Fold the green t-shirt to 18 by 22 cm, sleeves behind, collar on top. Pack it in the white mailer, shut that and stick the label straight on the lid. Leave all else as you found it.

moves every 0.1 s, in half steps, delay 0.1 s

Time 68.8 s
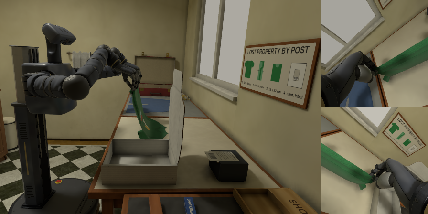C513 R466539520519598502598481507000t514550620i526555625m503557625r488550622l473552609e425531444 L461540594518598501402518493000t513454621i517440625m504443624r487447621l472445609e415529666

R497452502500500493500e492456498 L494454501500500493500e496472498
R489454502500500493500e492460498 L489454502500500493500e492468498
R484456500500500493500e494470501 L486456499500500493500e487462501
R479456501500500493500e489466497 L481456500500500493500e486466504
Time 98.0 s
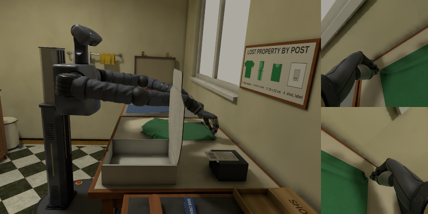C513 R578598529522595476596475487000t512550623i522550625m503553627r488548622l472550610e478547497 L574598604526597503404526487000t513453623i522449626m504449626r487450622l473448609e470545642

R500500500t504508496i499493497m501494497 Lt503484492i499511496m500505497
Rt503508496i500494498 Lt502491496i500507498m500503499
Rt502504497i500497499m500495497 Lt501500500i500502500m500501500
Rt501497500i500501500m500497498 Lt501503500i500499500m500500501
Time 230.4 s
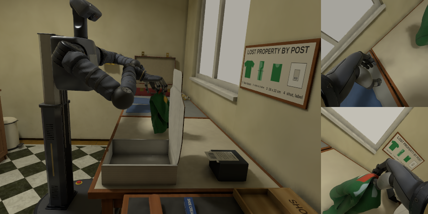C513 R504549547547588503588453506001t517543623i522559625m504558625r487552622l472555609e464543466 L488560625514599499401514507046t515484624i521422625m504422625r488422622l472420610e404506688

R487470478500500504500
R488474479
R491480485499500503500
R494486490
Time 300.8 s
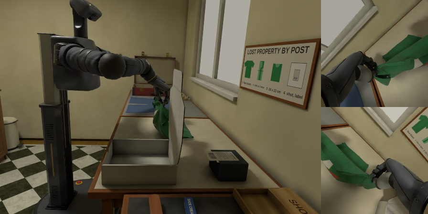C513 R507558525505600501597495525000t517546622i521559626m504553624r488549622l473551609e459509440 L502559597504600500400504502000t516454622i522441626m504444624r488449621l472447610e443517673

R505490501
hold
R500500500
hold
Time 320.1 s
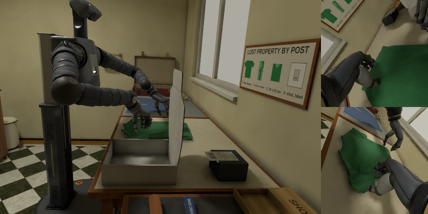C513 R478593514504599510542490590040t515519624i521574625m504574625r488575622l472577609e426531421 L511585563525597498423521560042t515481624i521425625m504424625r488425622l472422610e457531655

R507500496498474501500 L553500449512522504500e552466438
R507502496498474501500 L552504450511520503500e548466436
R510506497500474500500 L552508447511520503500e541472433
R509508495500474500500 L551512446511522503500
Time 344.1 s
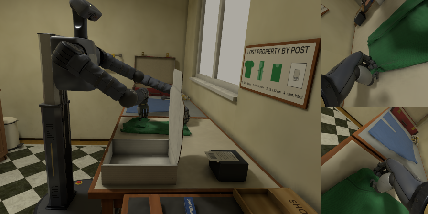C513 R470607602501600493493507600010t516540620i521562623m504567623r488567622l472569609e463551503 L541607595516599500475504597008t516458619i521438623m504432624r488433622l472430609e460538646

R500504496496500500500m500495500r500496500l500496500 L502504496497500499500m500504500r500504500
R500504496496500500500t500507498i500493499m500496500r500496500l500496500 Lt501493498i499507499m500503500r500504500l500504500
R501506495t501509497i500492498m500495499r500495500l501495500 L502504496t501492497i499508498m500504500r500504500l500504500
R501508495497500499500i500491498 L502506496499500498500t501491497i500509498
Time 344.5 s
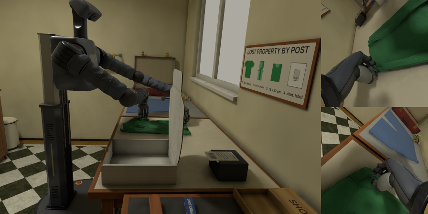C513 R470607602500600491493509599001t517544620i521559624m504561623r488561622l472563609e464550504 L541607595516599498475506597000t517454619i520440624m504438623r488438622l472436609e460538646

R500508493495500499500t501510496m500495499r500496500l500497500 L502506496m500504499r500503500l500502500
R499508491i499490497l500498500 L502506496t501490496i500510497m500504499l500502500
R502508492496500500500t501511496i499490497r500498500l500498500 L501506495498500501500t501489495i499511497m500504499r500502500l500503500
R504508491496500500500t501512496i499489497m501496499r500498500l500498500 Lr500502500
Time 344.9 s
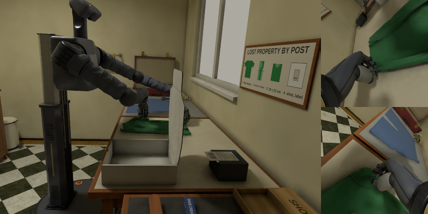C513 R470607601501599489493511599000t517544620i521559624m504559624r488558622l472560609e464550504 L541607594517598497475507597000t517454620i521440624m504439624r488441622l472438609e460539645

R504510491496500500500t501512495m501495499l500498500 L501508495t501488495m500504499
R502510492495500499500t501513495i500488496r500498500l500498500 L501508495500502500500i500511496
R503510489495500499500i500487495m500494498r500498500l500498500 Lt501487495i500512496m500504499r500501500l500501500
R503510489496500500500t501514494i499487496 L501508497498500501500
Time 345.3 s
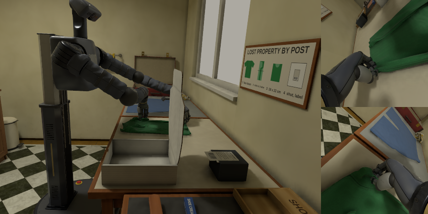C513 R470607601501599487493513599000t517544621i521559625m505558624r488556622l472557609e464549505 L542607593517598496476508597000t517455620i521440625m504440624r488442622l472440609e460539645

R502510492496500500500m500494498r500498500l500499500 L500508496t501486494m501505498r500501500
Rl500499500 Lr500502500l501501500
Rt501515493i500486495m500494498l500499500 Li499513495
R505510492l500499500
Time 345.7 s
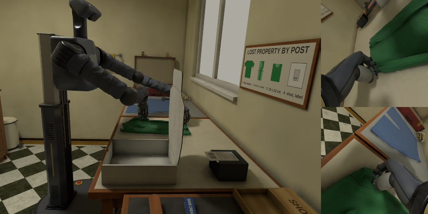C513 R470607600501599486493514599000t517544621i520559625m504557625r488553622l472556609e464549505 L542607593517598495475509596000t517454621i521440625m504440624r488444622l472442609e460539645

R503508493
Rt501516493r500499500l500499500
L500506500
Rm501494497
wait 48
R501504495 L502504499502500499500
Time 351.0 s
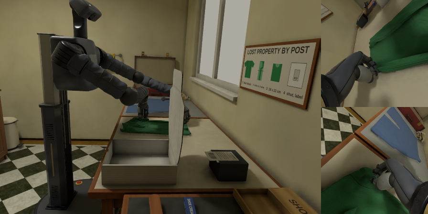C513 R470607600501599485493515599000t517544621i522558625m505557625r488553622l472554609e464549505 L542607593517598495476509597000t517454621i521440625m505441624r488445622l473442609e460539645

R501500495501500502500 L502502499504500500500
R503494493505500501500 L501498497507500500500
R501484495507500500500i498486495 L501492497509498499500
R500480493509500499500 L501488497511498498500
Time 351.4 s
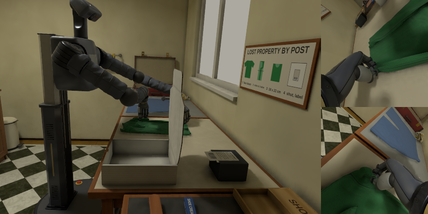C513 R470605599501599488493512599000t517544621i521558625m505557625r488553622l472554609e465549502 L542607592517598499475505597000t517454621i521439625m505441624r488445622l473442609e460538645

R499478491510500501500 L501486495511498498500
R500480488510500501500 L500488493511498498500
R502482487510500501500m500494498 L500490493511498498500
R502484485513500502500 L501490490511498498500
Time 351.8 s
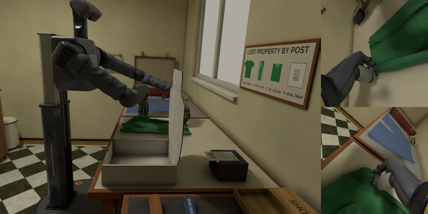C513 R470601597501600495493505600000t517543621i520558625m505556624r488552622l472554609e465549498 L542604592519598507474498597000t517454621i521439625m505441624r488445622l473442609e461535646

R502484480513500502500t501517493i500485495l500499500 L501492490512498500500
R501484478512502500500r500499500 L502492487512498500500m500505498
R502486476510502501500m500493497 L501494486512498500500
R502490476511500503500t501518492i499485494r500498500l500499500 L501494486510498501500l500501500
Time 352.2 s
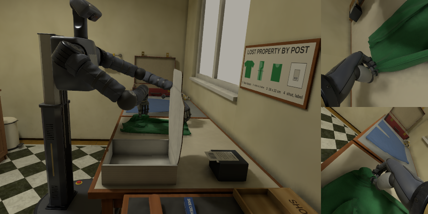C513 R471598593500600504494496600000t517543622i522558626m504556625r488552622l472554609e464551490 L542602590519597515472490596000t517454621i521439625m504441624r488445622l473442609e463532645

R503492475513500502500i498484494 L500496488510498501500
R503494475512502500500 L500498488512498500500
R502498476510502501500m501493497 L501498486511500498500
R502500476510502501500l500499500 L501500486509500499500i500514495
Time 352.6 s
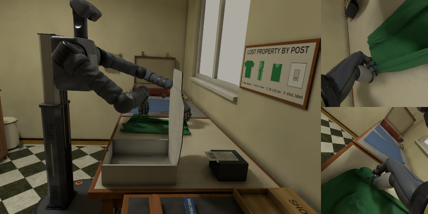C513 R471596587499599514495486599000t516543622i520558626m504555625r488550622l472553609e461552479 L542602587519595524471482594000t517454621i521439625m504441624r488445622l473443609e466530641

R502500476510502501500t502519492 L502500487510498501500
R502502476510500501500 L502500487512498500500
R502502476512500500500 L500502488512500500500e512488481
R502504476510502501500m500492496r500499499 L499502487509500499500e513486483
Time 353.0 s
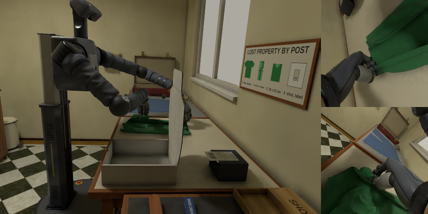C513 R472596582499598522496478598000t516544622i520558626m504556625r488550622l472552609e458554471 L543602584518593532471474592000t517454621i522440625m504441624r488445622l473443609e469528637

R502506476510502501500i500483493 L501502486509500499500e510492482
R503506477510500501500t502519491r500499500 L501504486507500500500
R504506479507500500500 L500504488507500500500t500485493
R501506486504500500500m501492497 L500502493507500500500
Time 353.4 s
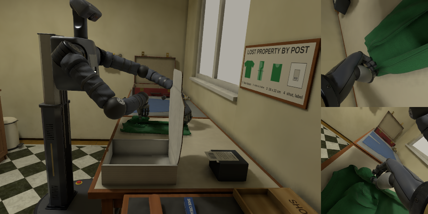C513 R472598578499596528496472596000t517544623i522558626m504555625r487549622l472552609e455555465 L543602582518591537470469590000t517454621i522440625m504441624r488445622l473443609e471527634

R499504491504500500500 L500502496
R500502496
Rl501499500 L500500500
hold
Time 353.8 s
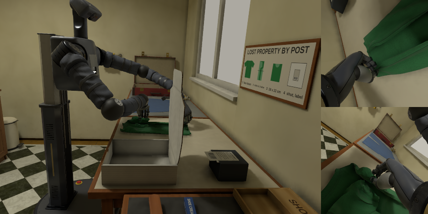C513 R472598576499595530496470595000t517544623i522558626m504555626r488549622l472552609e454555463 L543603581518590539470467590000t517454621i522440625m504441624r488445622l473443609e471527632

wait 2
R501500497503500501500 L501500497503500501500
R501502495 L499500494504500500500
R501504490505500501500 L499500491507500500500
R499502487509500499500 L500500488510500501500
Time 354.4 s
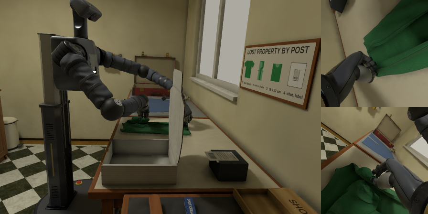C513 R473598576498595532496468595000t517544623i522558626m504555626r488549622l473551609e452556462 L543603581518589541470465589000t517454621i522440625m504441624r488445622l473443609e472526630

R500504484512500500500 L501502486510500501500
R501504483512500500500 L500502484512500500500
R501506483510502501500e484502482 L501504486513500502500
R502506485510502501500e484502482 L501504486512500500500
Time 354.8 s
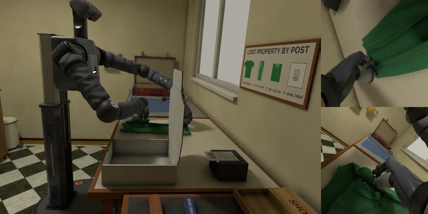C513 R473599573498592538496462592000t517544623i522558626m504555626r488549622l473551609e449557459 L543603578518586547471459586000t517454621i522440625m504441624r488445622l473443609e473526626

R501508486512500500500 L500504488512500500500
R500510484512502500500 L500504488512500500500
R501510486510502501500 L501504490510500501500
R502508487507502500500 L500504493507500500500
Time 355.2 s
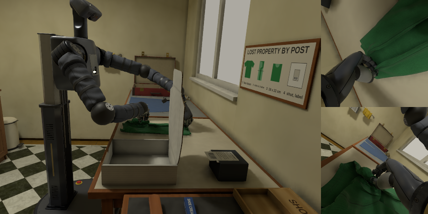C513 R473601569499588547498453588000t517544623i522558626m504555626r488549622l473551609e444559454 L543604575517581556471450582000t517454621i522440625m504441624r488445622l473443609e475526618

R499506491504502500500 L501504495505500501500
R500504496 L500504496504500500500
R499502498503500501500
hold
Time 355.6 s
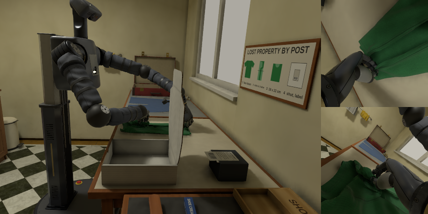C513 R473602568499587549499451587000t517544623i522558626m504555626r488549622l473551609e442560454 L543605574517579559471447580000t517454621i522440625m504441624r488445622l473443609e475526616

hold
hold
hold
R501498497495500499500t500517492i498485494m500493496r500501500l499501500 L500498500496500500500t500490496i499511497m500504499
R501496495490500499500t499507497i498491497m500498498r500505500l499505500 L501496497493500500500t500492497i499510497m500503499
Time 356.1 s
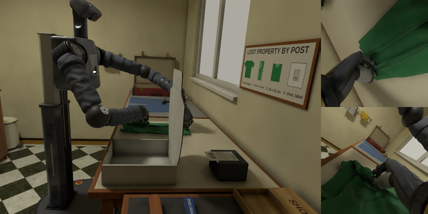C513 R473602568499587550499450587000t517544623i522558626m504555626r488549622l473551609e441561454 L543605574517579559471447580000t517454621i522440625m504441624r488445622l473443609e475526616

R501496495490500499500t498492501i499502499m500505499r500507499l499512500 L501496495493498500500t499497499i499507498m500501500r500498500l500498500
R500496496490500499500t498491502i500501499m500504500r500508500l500510500 L500496493493498500500t498506501i499501499m500498500r500495500l499495500
R500496496490500499500t498483502i500509499m500511500r500509500l501509500 L500496496492500498500t498517503i499494500m500493501r500491500l500492500
R502496496490500499500t499491501i500505500m500505500 L500496496492500498500t498514503i500496500m500496501r500494500
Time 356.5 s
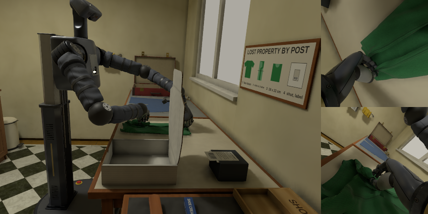C513 R473601567500590544499456590006t516538623i521559625m504559625r488556621l472561609e444557453 L543604573517582555470452582001t517456622i521441625m504441625r488443622l473441609e475526617

R499496498489498502500t500491500i500508500m500508500r500510500l500508500e519482500 L499496498492500498500t499514502i500492501m500493501r500491500l500491500
R499496498489498502500t500498500i500503500m500502500r500506500l500505500 L501496497492500498500t500505500i500497500m500497500r500496500l500495500
R500496496490500499500t500495500i500506500m500506500r500508500l500507500 L501496497493500500500t500506500i500494500m500494500r500493500l500493500
R500498496490500499500t500497500i500503500m500503500r500504500l500504500 L501498497493500500500t500502500i500498500m500498500r500498500l500498500
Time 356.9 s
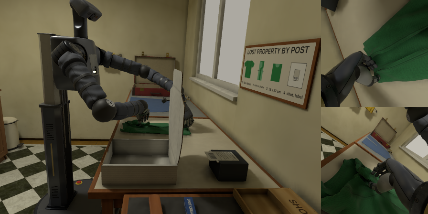C513 R473601566499593536498464593025t515526624i521567625m504567625r487567621l472569609e448554453 L543603572518585549469457585025t515473624i521434626m504433626r488433622l472431609e475526620

R501498497490500499500t500494500i500505500m500506500r500506500l500506500 L498498497492498498500t500505500i500495500m500495500r500495500l500495500
R499496498490500499500t500497500m500503500r500503500l500503500 L498496497492498498500i500497500m500497500r500497500l500497500
R499496498490500499500t500495500i500505500m500505500r500505500l500505500 L501496497492500498500t500506500i500495500m500495500r500495500l500495500
R501498497488500500500m500503500r500503500 L502498499495500499500t500503500i500497500r500497500l500497500
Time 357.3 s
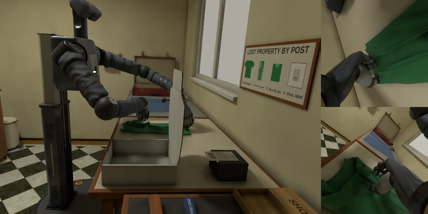C513 R473600564500596528498472596036t514521624i521573625m504573625r487573622l472575610e451551454 L543602571519588544468463587035t515478624i521428625m504428626r488427622l472425609e474527623

R502498499488500500500t501495500i500505500m500505500r500504500l500504500 L499498498495500499500t500505500i500495500m500495500r500496500l500496500
R501498497491500501500i500503500m500503500r500503500 L500496496493500497500t500503500i500497500m500497500
R499498498491500501500t500495500i500504500m500504500r500504500l500504500 L499498498493500497500t500505500i500496500m500496500r500496500l500496500
R500498500490500499500r500503500 L500498500495500499500l500497500
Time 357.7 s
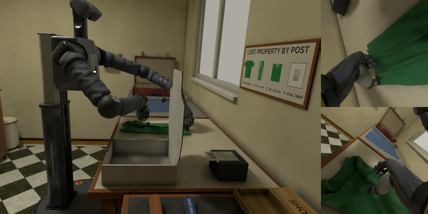C513 R474600564500598521498479598046t515516624i521578625m504578625r487578622l472580610e453550455 L543602570520590539468468589045t515483624i521423625m504423626r488423622l472421609e473527626

R500498500 L500498500496500500500i500498500
Rr500501500 L500500500497500499500
hold
L499500498
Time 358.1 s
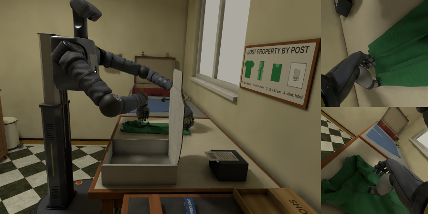C513 R474600564500598517498483598051t515513624i521580625m504580625r487580622l472582610e454550456 L544602571521591537467471590050t514486624i521421625m504421626r488421622l472419609e473528626

L499498498
R500490500e503486501 L500490500e502484499
R500474500e503470501 L500474500e502468499
R500458500e503460501 L500458500e500458500
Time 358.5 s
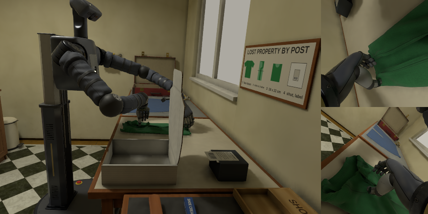C513 R474599563500598517498483598052t515513624i521580625m504580625r487581622l472582610e454548456 L543601570521591537468471590050t514486624i521421625m504421626r488421622l472419609e473526627

R498454501e502458499 L497452499e501456502
R500456500e500458500 L498454501e501458502
R500466500e498462501 L501466502e500464496
R500484500e498478501 L501484502e500480496
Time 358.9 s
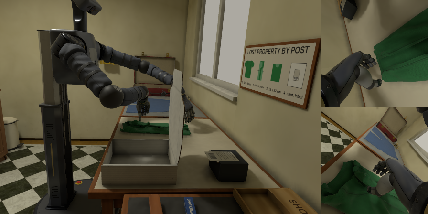C513 R474589564500598517498483598052t515513624i521580625m504580625r487581622l472582610e454539456 L543591570521591537468471590050t514486624i521421625m504421626r488421622l472419609e473517627

hold
hold
hold
hold
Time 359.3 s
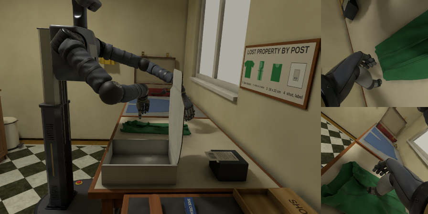C513 R474587564500598517498483598052t515513624i521580625m504580625r487581622l472582610e454537456 L543590570521591537467471590050t514486624i521421625m504421626r488421622l472419609e473514627

R498498497500506500500 L493496504498496501500
R498498492498512501500 L487492510494492501500t501499500
R496500489499516503500 L481488519489488502500
R493500485501522502500t500501500 L473488525486484504500t500499500
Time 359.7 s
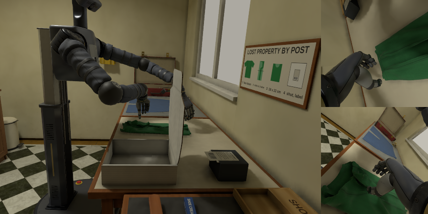C513 R473587563501599517502483599052t515513624i521580625m504580625r487581622l472582610e453537455 L542589571519591536465472589050t515486624i521421625m504421626r488421622l472419609e472514629

R491500482501528502500 L466486530484480505500
R490500480499530503500t500502500r500499500l500499500 L460484531481478504500i500501500m500501500r500501500l500501500
R489500478499530503500t500501500i500499500m500499500 L456486531480476502500
R490500480502530503500i500499500m501500500 L453490531481476504500t500499500
